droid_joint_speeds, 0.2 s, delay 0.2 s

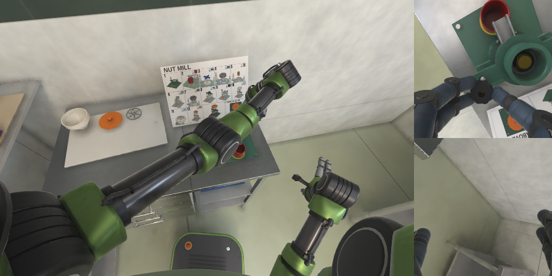R joints 29 -21 141 0 -109 0, 388 -392 107, 69 -38 -62, 55 -30 78, 126, tips 0 -75 146, 12 74 147, -12 74 147. L joints -40 62 36 -37 -111 -77, 630 -159 165, -3 -2 -100, 29 96 -3, 18, tips 0 18 145, 12 -17 147, -12 -16 146. Torso joints 685. Base. Camera 104 2 778, 54 4 -84, 7 -100 0

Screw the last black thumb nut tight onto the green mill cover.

[0.00, 0.00, 0.00, 0.00, 0.00, 0.00, 0.00, 0.000, 0.000, 0.000, 0.000, 0.000, 0.000, 0.000, 0.000, 0.000, 0.01, -0.03, 0.05, -0.01, -0.02, -0.02, 0.98, 0.000, 0.000, 0.000, 0.000, 0.000, 0.000, 0.000, 0.000, 0.000, 0.000, 0.000, 0.000, 0.00]
